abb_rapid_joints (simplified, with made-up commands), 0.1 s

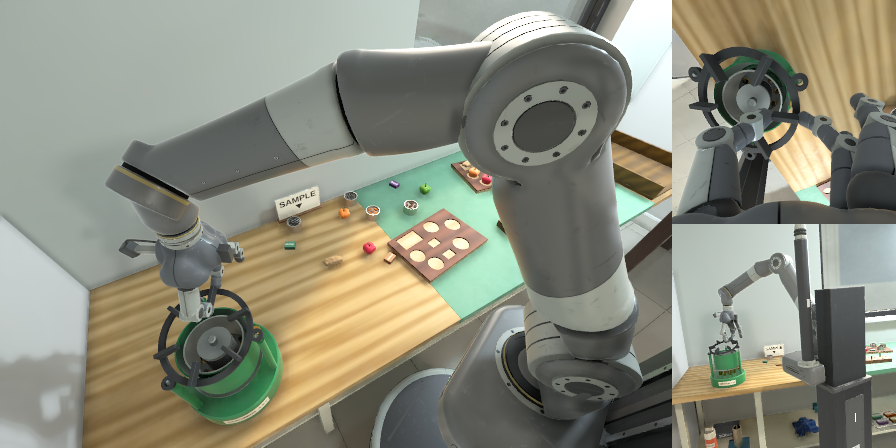R joints -23 24 9 89 -24 71 64, 580 299 265, 10 5 -99, 64 -77 2, 33, tips 0 -28 176, 30 95 176, 0 28 177, -30 95 176. Torso joints 735. Camera 184 353 767, 48 -50 -72, -74 -67 -4
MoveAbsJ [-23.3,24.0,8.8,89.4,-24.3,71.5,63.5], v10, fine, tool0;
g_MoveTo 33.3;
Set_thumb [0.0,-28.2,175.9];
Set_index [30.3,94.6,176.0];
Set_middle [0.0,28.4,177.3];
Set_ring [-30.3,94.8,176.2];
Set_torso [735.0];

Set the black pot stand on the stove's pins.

MoveAbsJ [-21.1,24.5,9.6,89.4,-21.2,71.2,61.0], v100, fine, tool0;
g_MoveTo 17.9;
Set_thumb [0.0,1.8,162.0];
Set_index [30.3,95.4,175.8];
Set_middle [0.0,-11.7,159.7];
Set_ring [-30.3,95.6,176.1];
